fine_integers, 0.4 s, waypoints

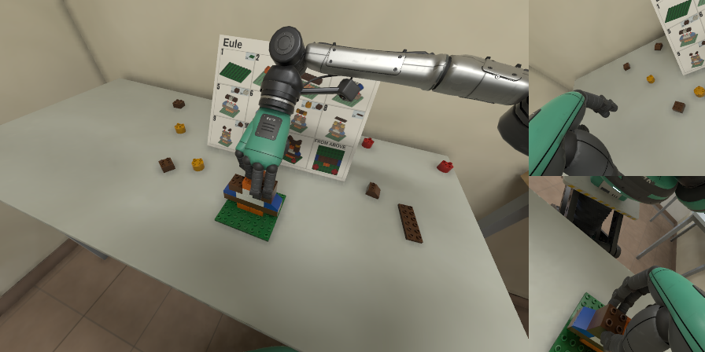R 456 -71 101, 1 2 -100, -88 47 0, 25, tips 15 26 124, 23 66 124, 6 66 125, -10 43 56, -22 41 51. L 497 299 333, 0 -1 -100, -99 17 0, 96, tips 15 12 123, 23 -106 124, 6 -106 125, -10 -40 67, -21 -38 62. Base. Head -9 29. Camera 220 -14 385, 67 -14 -73, -15 -99 5
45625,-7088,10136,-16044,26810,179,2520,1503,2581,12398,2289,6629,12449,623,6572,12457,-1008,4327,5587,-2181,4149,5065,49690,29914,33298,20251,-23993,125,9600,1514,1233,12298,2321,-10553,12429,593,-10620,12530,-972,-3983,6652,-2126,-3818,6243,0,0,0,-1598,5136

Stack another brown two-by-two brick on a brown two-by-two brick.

45586,-7078,10172,-16083,26847,178,2927,1478,2319,12429,2242,6858,12473,580,6797,12481,-1020,4353,5568,-2142,4150,5064,51728,28368,30101,18755,-25174,106,6846,1521,-645,12418,2411,-8507,12553,589,-8805,12530,-972,-3985,6628,-2145,-3938,5928,-4,2,0,-1585,5137
